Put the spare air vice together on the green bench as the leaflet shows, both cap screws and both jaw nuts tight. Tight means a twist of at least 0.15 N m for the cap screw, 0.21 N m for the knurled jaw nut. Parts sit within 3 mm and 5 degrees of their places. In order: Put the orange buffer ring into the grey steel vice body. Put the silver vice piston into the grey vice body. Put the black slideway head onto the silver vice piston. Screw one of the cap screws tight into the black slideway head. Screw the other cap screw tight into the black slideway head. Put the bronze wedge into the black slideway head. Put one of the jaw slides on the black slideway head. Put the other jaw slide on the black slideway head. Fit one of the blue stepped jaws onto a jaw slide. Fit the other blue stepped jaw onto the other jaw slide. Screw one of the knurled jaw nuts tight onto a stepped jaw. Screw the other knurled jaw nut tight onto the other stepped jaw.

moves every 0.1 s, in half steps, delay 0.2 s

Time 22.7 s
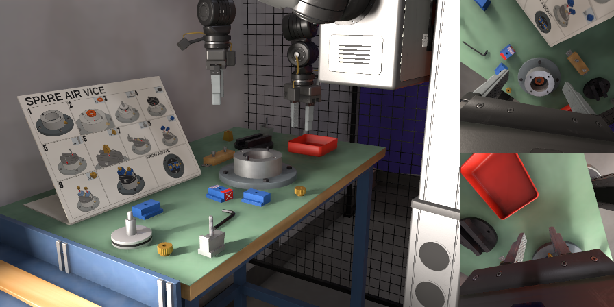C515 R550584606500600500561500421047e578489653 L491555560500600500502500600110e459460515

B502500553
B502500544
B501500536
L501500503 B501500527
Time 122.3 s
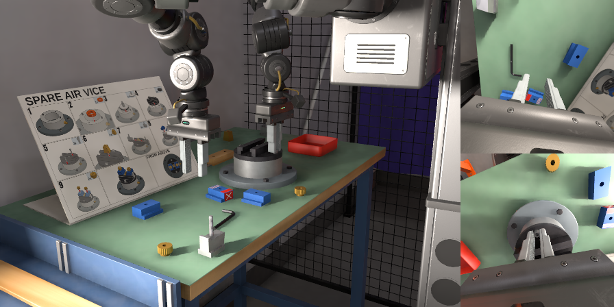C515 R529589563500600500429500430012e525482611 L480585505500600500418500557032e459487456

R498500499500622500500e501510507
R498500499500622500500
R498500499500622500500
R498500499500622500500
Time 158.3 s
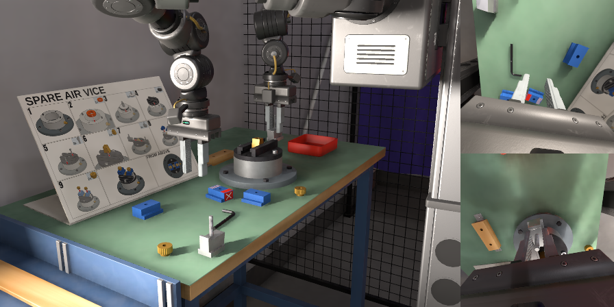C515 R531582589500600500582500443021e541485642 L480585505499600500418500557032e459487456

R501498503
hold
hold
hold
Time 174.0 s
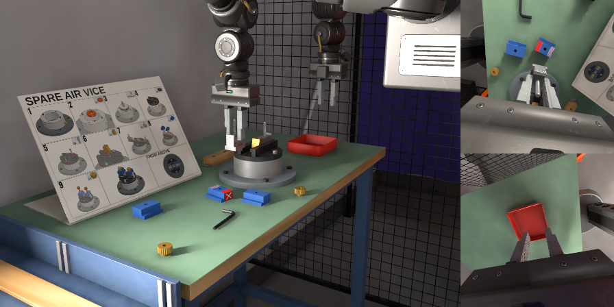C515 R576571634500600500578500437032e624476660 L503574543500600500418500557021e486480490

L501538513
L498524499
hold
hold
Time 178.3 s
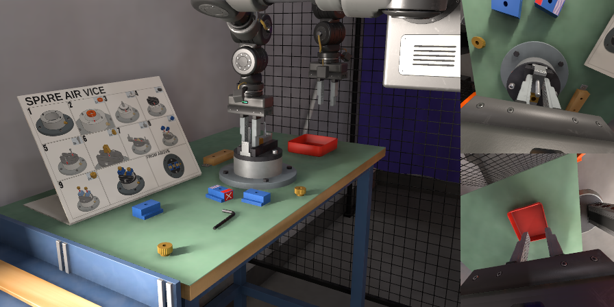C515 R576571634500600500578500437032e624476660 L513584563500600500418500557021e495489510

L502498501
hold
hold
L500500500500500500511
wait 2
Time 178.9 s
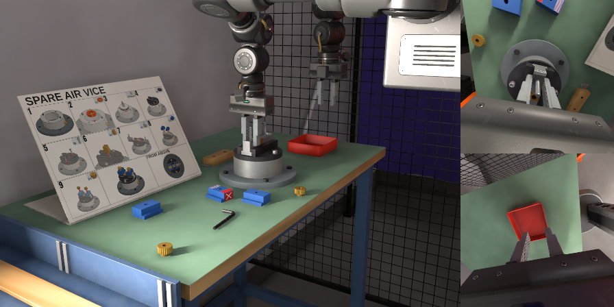C515 R576571634500600500578500437032e624476660 L513584563500600500418500557021e496489511

hold
hold
hold
L501466498
L501430498500500500540
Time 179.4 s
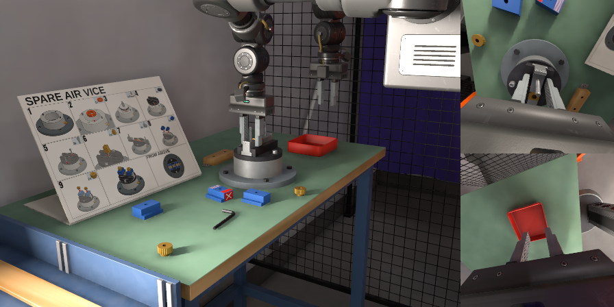C515 R576571634500600500578500437032e624476660 L513584563500600500418500557032e496489511

L500398489500500500540e498412484
L503398473498500499540e497402472
L503430438498502499540e481426448
L505476404498502499526e463472425
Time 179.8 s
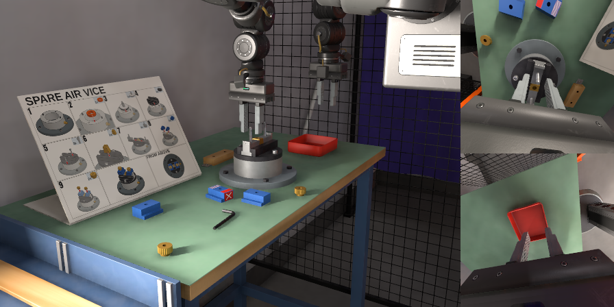C515 R576571634500600500578500437032e624476660 L514574563500600500418500557033e496480510

L505518384e456506417
L504540382e458522418
L506556389501502498500e463536425
L508568398
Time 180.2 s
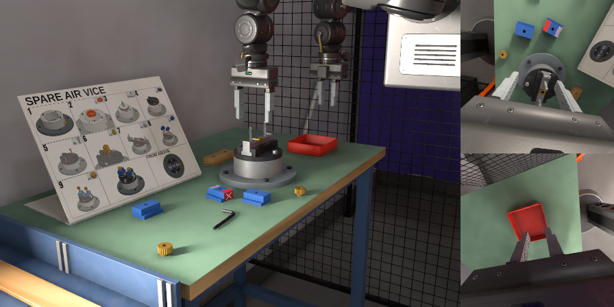C515 R576572634500600500578500437032e624476660 L514566548500600500419500558074e490472497

L507584420
L504598443e485590469
Re502500501 L500600470498502499500e493592486
L501590487
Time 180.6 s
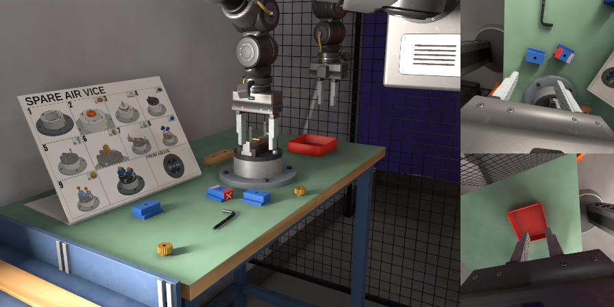C515 R576571634500600500578500437032e624476660 L515579528500600501419500559074e484481484

L501570498
L501550498
L500528500
L500510500
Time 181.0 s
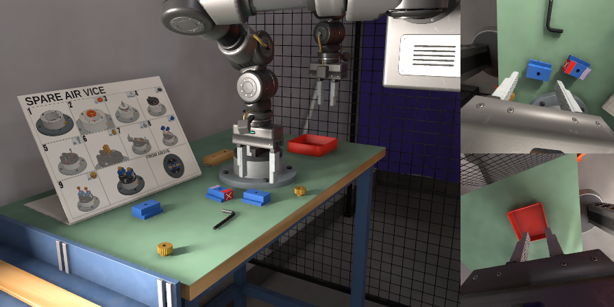C515 R576571634500600500578500437032e624476660 L515596524501600500420501560074e483497483

hold
hold
hold
hold
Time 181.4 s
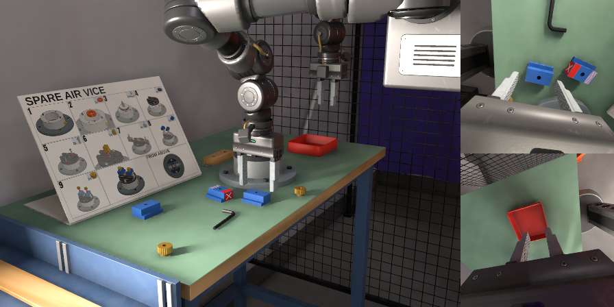C515 R576571634500600500578500437032e624476660 L516600524501600500420501560074e483499483

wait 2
L497516501
L497532503501500503500
L497540503
L497532501
L500522500
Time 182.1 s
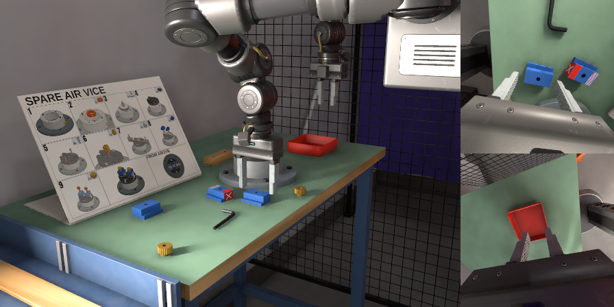C515 R576571634500600500578500437032e624476660 L515603524500600500420500560074e483502483

L500512500
hold
hold
hold
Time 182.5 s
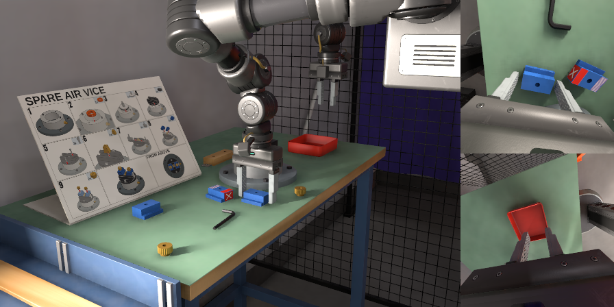C515 R576571634500600500578500437032e624476660 L515608524499600500420499560074e484505483

L500500500500502500467
hold
hold
hold
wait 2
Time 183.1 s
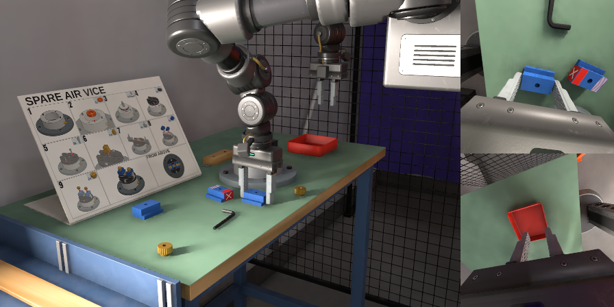C515 R576571634500600500578500437032e624476660 L515608524499600500420499560056e484506483

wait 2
L500468500
L500434500500498500500
L499402502
L504392502e494412499
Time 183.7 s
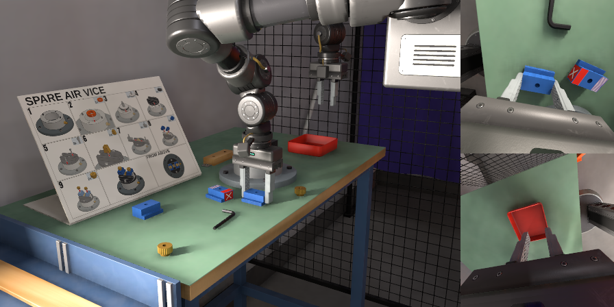C515 R576571634500600500578500437032e624476660 L515606524499600500420500560055e484505483

L510388513e500408509
L516392527498498499500e510410526
L529410548
L541426571
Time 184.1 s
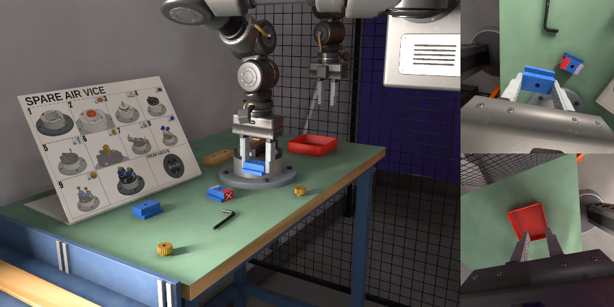C515 R576571634500600500578500437032e624476660 L515589525499600501420499560055e483489483

L546450588500498500500
L545464601
L531474608e547478586
L517476610e557460584
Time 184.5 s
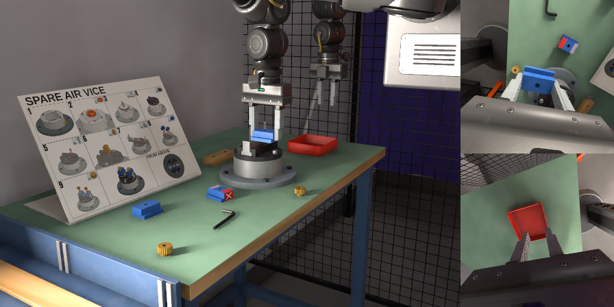C515 R576571634500600500578500437032e624476660 L522572537500600500419500559055e488477494

L495476609500498500500e553462572
L483478606e548476560
L477488592e539496550
L476498579e536506547
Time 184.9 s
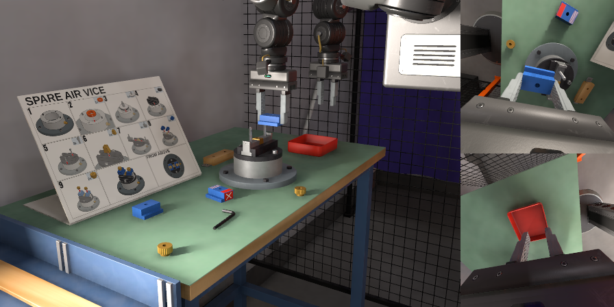C515 R576571634500600500578500437032e624476660 L526567558500600499419500558055e498471511

L483512554502498501500e525514533
L491522531
L497520512
hold
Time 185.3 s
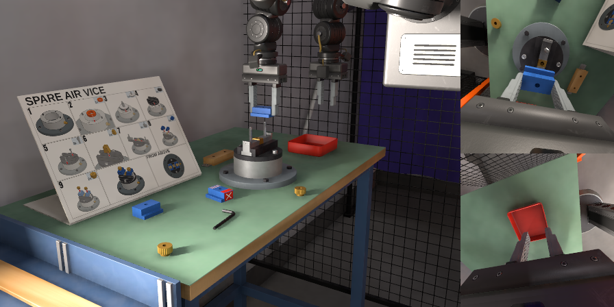C515 R576571634500600500578500437032e624476660 L522566574500600500418500557055e505472520

hold
hold
hold
hold
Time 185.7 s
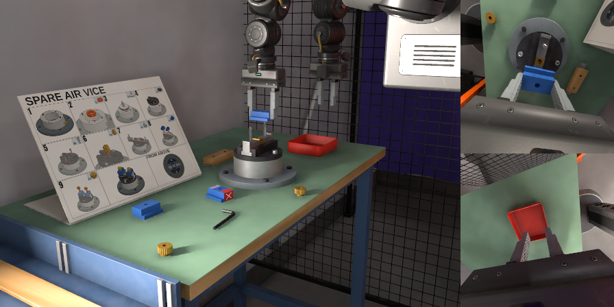C515 R576571634500600500578500437032e624476660 L522569575500600500418500557055e506474521

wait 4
L502498501
L504500506
L505500509
L507502510500502500500
L507502510
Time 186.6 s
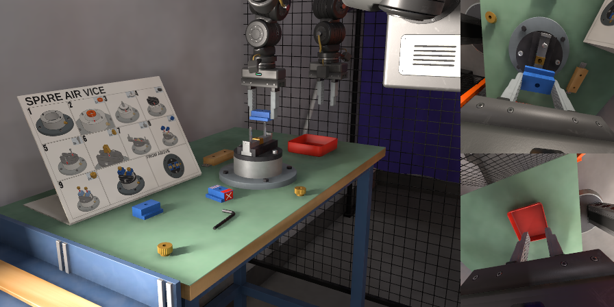C515 R576571634500600500578500437032e624476660 L522569576500600500418500557055e506474522

L506504507
L505506504
L502508501
L500510500
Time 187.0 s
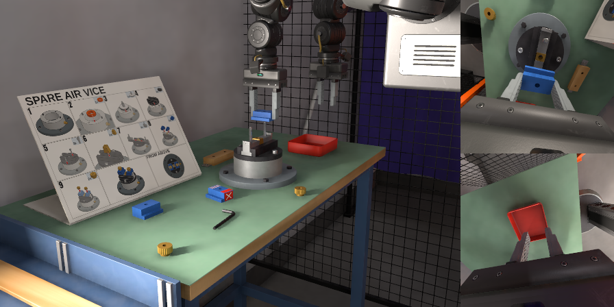C515 R576571634500600500578500437032e624476660 L523569578500600500418500558055e508475524

L500512500
L500512500
L500512500
L500510500
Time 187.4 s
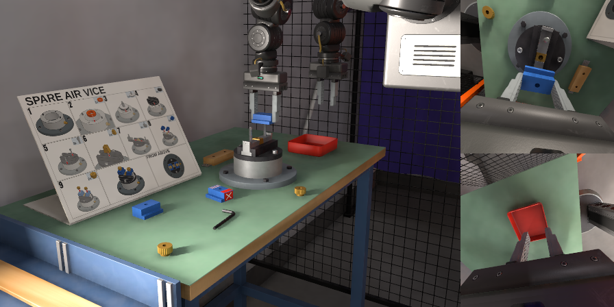C515 R576571634500600500578500437032e624476660 L523572578500600500418500558055e508476524

L501510498
L501510498
L501512498
L500512500
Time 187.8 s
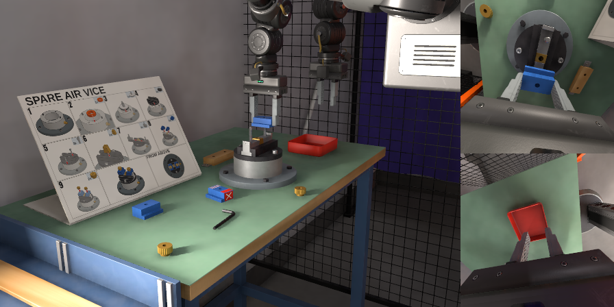C515 R576571634500600500578500437032e624476660 L523574578500600500418500558055e508478524

L500512500
L498510499
L499510497
L501510498
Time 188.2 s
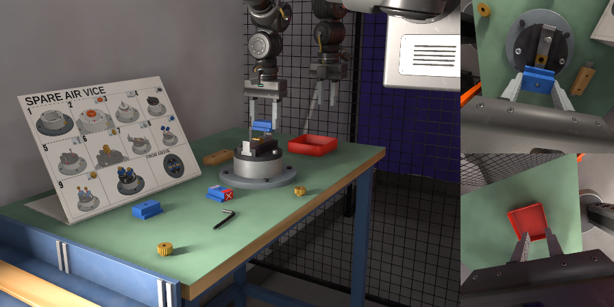C515 R576571634500600500578500437032e624476660 L523576578500600500418500557055e508480525

L501512498
L500512500
L500510500
L500510500
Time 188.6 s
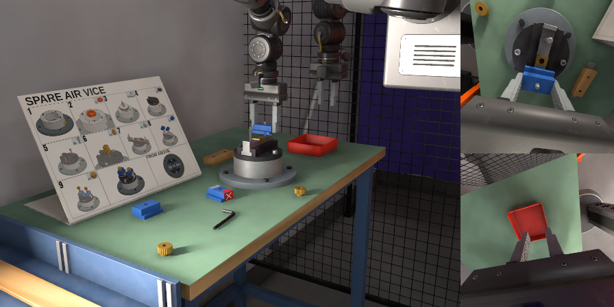C515 R576571634500600500578500437032e624476660 L523579578500600500418500557055e508481525

L500510500
L501508498
L501504498
hold
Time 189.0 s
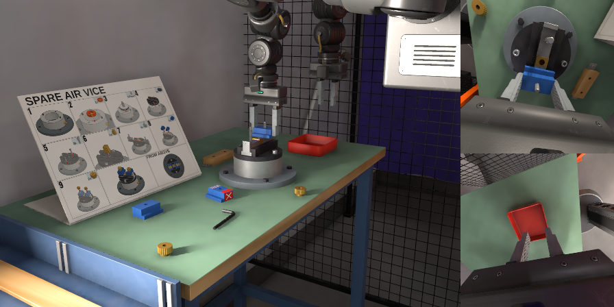C515 R576571634500600500578500437032e624476660 L523581578500600500418500558055e508483525

hold
L498502499500500500513
hold
hold
hold
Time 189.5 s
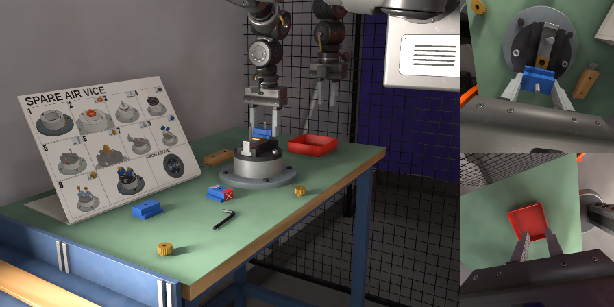C515 R576571634500600500578500437032e624476660 L523581578500600500418500558055e508483525

hold
hold
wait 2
L500466500
L498434499500498500506
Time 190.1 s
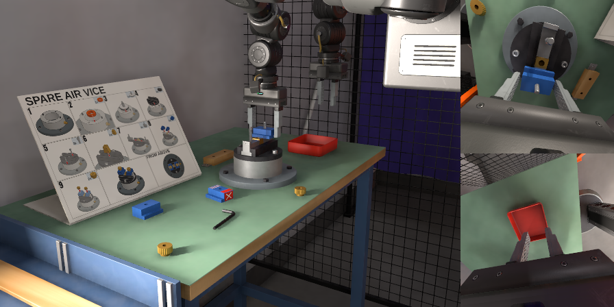C515 R576571634500600500578500437032e624476660 L523581578500600500418500558068e508483525

L488410492500488500500
L474412480500476500500
L446438463500466500500
L422476450500460500500
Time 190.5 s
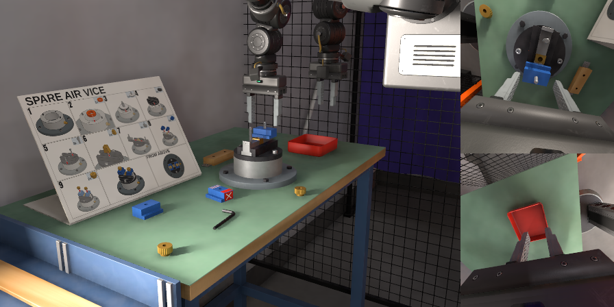C515 R576571634500600500578500437032e624476660 L522571578500600500417499555069e507476523

L408510442499458497500
L404524440499458497500
L409530440500460500500
L411530439499460502500
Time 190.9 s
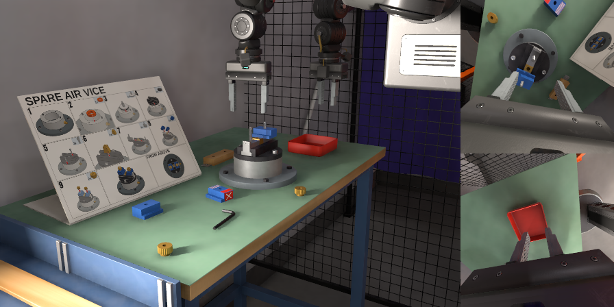C515 R576571634500600500578500437032e624476660 L510564569500600500406500533074e499472513

L416530437499460502500
L417530430500460500500
L417530426500460500500
L422532424500460500500
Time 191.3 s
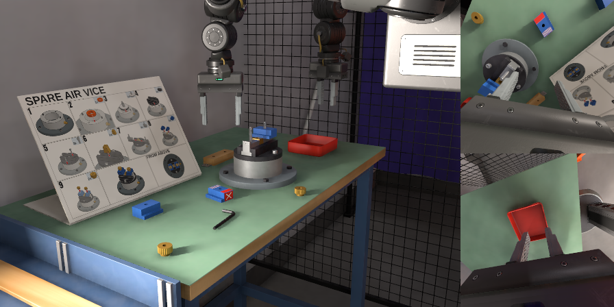C515 R576571634500600500578500437032e624476660 L492570558500600500400500507074e491477501

L426532421500458500500e475516434
L432530417500460500500e476518430
L435530414500460500500e478520427
L439530412500460500500
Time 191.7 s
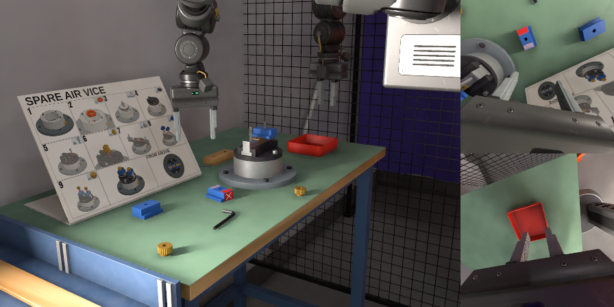C515 R576571634500600500578500437032e624476660 L477576543500600500402500479074e485482488

L439530410499460502500
L442532409499458502500
L445538412500460500500
L451546419500460500500
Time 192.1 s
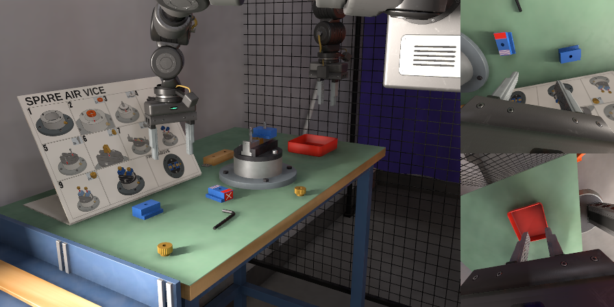C515 R576571634500600500578500437032e624476660 L464582526500600500411500454074e481486474

L460558436500464500500
L473562457499470502500
L486556478499478502500
L495544491500484500500
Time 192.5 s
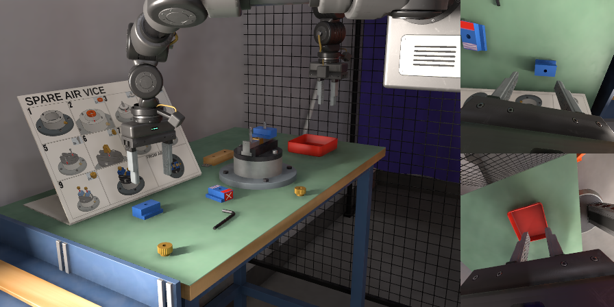C515 R576571634500600500578500437032e624476660 L454591511500600500427500432074e479493463

L499524497502490501500
hold
L501500498
hold
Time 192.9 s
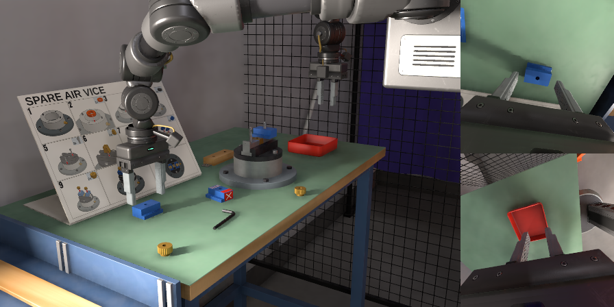C515 R576571634500600500578500437032e624476660 L452600508500600500436500423074e480499463

L500500500
hold
hold
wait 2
L497516501498500499500
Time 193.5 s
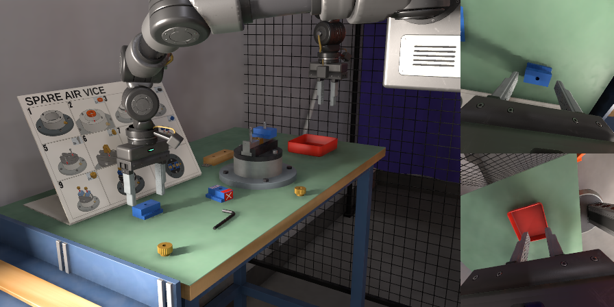C515 R576571634500600500578500437032e624476660 L452600508500600500436500423074e480499462

L495530502
L497538503
L497532501
L500522500
L501512498
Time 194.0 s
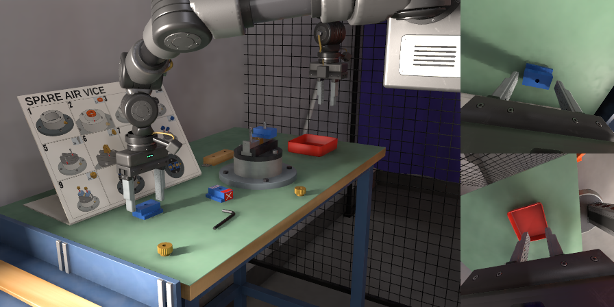C515 R576571634500600500578500437032e624476660 L452604508500600500436500423074e480502465

hold
hold
hold
L499500502500500500467
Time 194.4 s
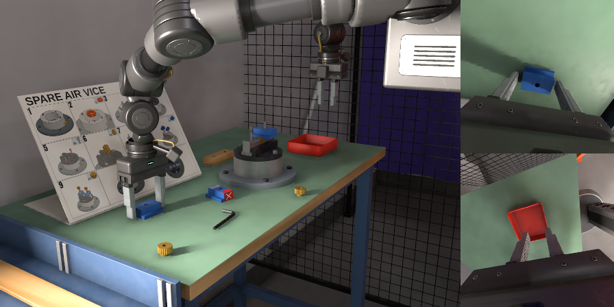C515 R576571634500600500578500437032e624476660 L452608508500600500436500423074e481505466

hold
hold
hold
hold
hold
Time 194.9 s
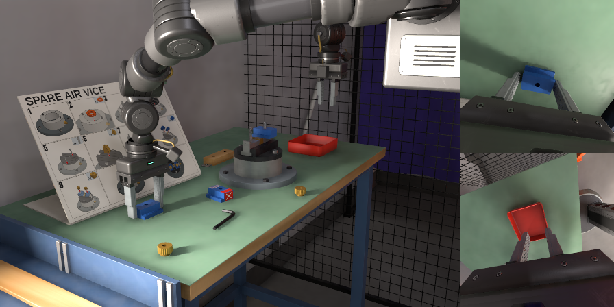C515 R576571634500600500578500437032e624476660 L452608508500600500436500423060e481505466

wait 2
L500468500500492500500
L502434501500482500500
L508404508500468500500
L520396515500456500500e495438482
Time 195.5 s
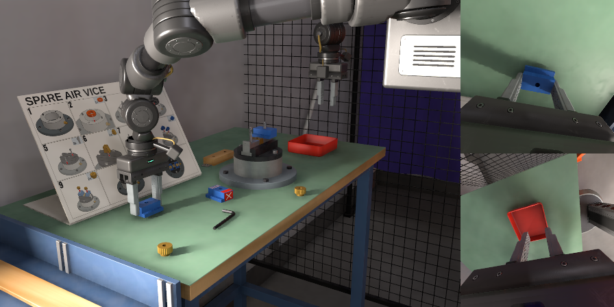C515 R576571634500600500578500437032e624476660 L451605508500600500438500421055e480504465

L538400532500450500500
Re500498500 L553414548500448500500e500446511
Re502500501 L568438563500448500500e501456531
L577454573501446498500e505454548
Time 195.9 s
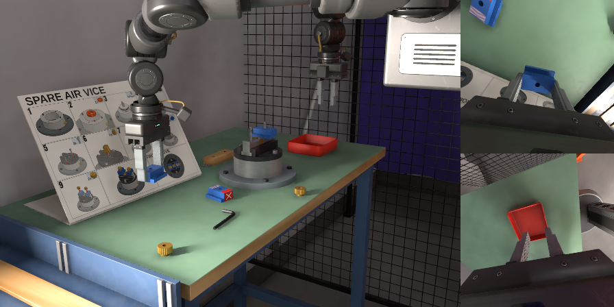C515 R576571634500600500578500437032e624476660 L455588511500600500459500409055e479493461

L582466576499446497500e507464558
L584472577499446497500e511468568
L584472577500448500500e514472567
L584470577500448500500e518470573
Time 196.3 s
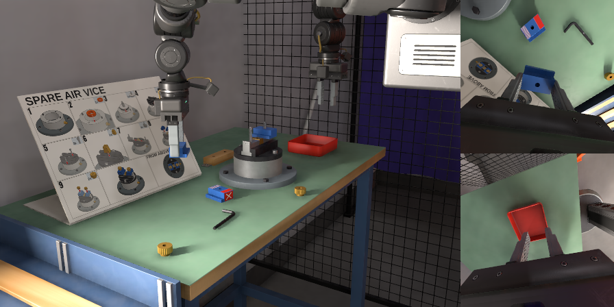C515 R576572634500600500578500437032e624476660 L471577526500600500498500400055e480485469

L585474575500446500500e520476572
L582472576501446498500e525474577
L584474577501446498500e531472579
L584472577500448500500e533478578
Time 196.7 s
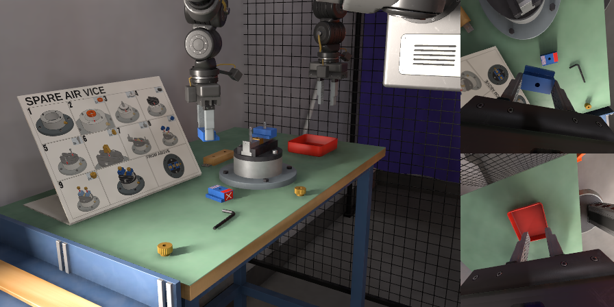C515 R576571634500600500578500437032e624476660 L487572540500600500533500406055e483479483

L582474576500450500500e538480578
L579476572500450500500e541478575
L570484564500454500500e541486571
L561496555500460500500e535502559
